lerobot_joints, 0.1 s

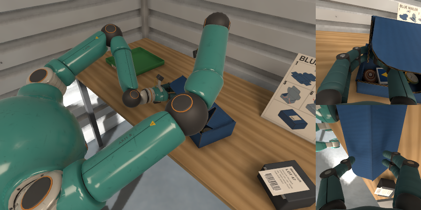R joints 142 34 -75 49 106 -110 50, 597 -28 998, -5 1 -100, 100 0 -5, 64, tips 0 -41 146, 12 41 147, -12 41 147. L joints 136 57 -109 131 -164 97 37, 602 110 914, 98 7 -19, 9 -99 9, 0, tips 0 9 145, 12 -8 147, -12 -8 147. Torso joints 304. Base. Camera 215 -473 1424, 32 68 -65, 90 -43 0
{"right_j1.pos": 142.1, "right_j2.pos": 34.4, "right_j3.pos": -75.2, "right_j4.pos": 49.1, "right_j5.pos": 105.8, "right_j6.pos": -109.6, "right_j7.pos": 49.6, "right_grip.pos": 51, "right_thumb_x.pos": 0.0, "right_thumb_y.pos": -40.5, "right_thumb_z.pos": 145.6, "right_index_x.pos": 11.5, "right_index_y.pos": 41.0, "right_index_z.pos": 146.5, "right_middle_x.pos": -11.5, "right_middle_y.pos": 40.8, "right_middle_z.pos": 146.9, "left_j1.pos": 136.4, "left_j2.pos": 56.7, "left_j3.pos": -109.4, "left_j4.pos": 131.4, "left_j5.pos": -163.7, "left_j6.pos": 96.5, "left_j7.pos": 36.7, "left_grip.pos": 0, "left_thumb_x.pos": 0.0, "left_thumb_y.pos": 9.0, "left_thumb_z.pos": 145.1, "left_index_x.pos": 11.5, "left_index_y.pos": -7.6, "left_index_z.pos": 147.1, "left_middle_x.pos": -11.5, "left_middle_y.pos": -8.1, "left_middle_z.pos": 147.0, "t1.pos": 304.2, "forward.pos": 0.0, "left.pos": 0.0, "turn_left.pos": 0.0}

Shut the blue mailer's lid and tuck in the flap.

{"right_j1.pos": 140.9, "right_j2.pos": 33.8, "right_j3.pos": -76.8, "right_j4.pos": 48.4, "right_j5.pos": 107.3, "right_j6.pos": -108.5, "right_j7.pos": 49.3, "right_grip.pos": 55, "right_thumb_x.pos": 0.0, "right_thumb_y.pos": -43.3, "right_thumb_z.pos": 145.6, "right_index_x.pos": 11.5, "right_index_y.pos": 42.1, "right_index_z.pos": 146.5, "right_middle_x.pos": -11.5, "right_middle_y.pos": 42.3, "right_middle_z.pos": 146.9, "left_j1.pos": 136.2, "left_j2.pos": 56.6, "left_j3.pos": -109.5, "left_j4.pos": 131.3, "left_j5.pos": -163.9, "left_j6.pos": 96.5, "left_j7.pos": 36.9, "left_grip.pos": 4, "left_thumb_x.pos": 0.0, "left_thumb_y.pos": 12.0, "left_thumb_z.pos": 144.5, "left_index_x.pos": 11.5, "left_index_y.pos": -10.6, "left_index_z.pos": 146.5, "left_middle_x.pos": -11.5, "left_middle_y.pos": -11.1, "left_middle_z.pos": 146.4, "t1.pos": 305.2, "forward.pos": 0.2, "left.pos": 0.2, "turn_left.pos": 0.0}
